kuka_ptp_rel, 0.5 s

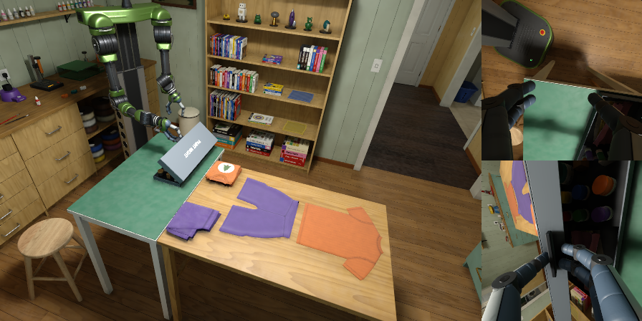R joints 6 0 100 70 -26 112, 665 -193 956, 73 24 -64, -61 -20 -77, 13, tips 0 -25 145, 12 8 148, -12 1 144. L joints -42 1 124 -36 -102 -130, 406 18 962, 0 0 -100, 92 39 0, 80, tips 0 49 145, 12 -48 147, -12 -48 147. Torso joints 658. Base. Camera 1859 -1161 1895, -48 66 -58, 78 62 6

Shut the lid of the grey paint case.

R: PTP_REL {A1 0.71, A2 -1.40, A3 -1.43, A4 11.94, A5 0.17, A6 -12.13}
R: GRIP(0.0)
R: SET_index({index_x 0.0, index_y -0.9, index_z -0.9})
L: GRIP(80.6)
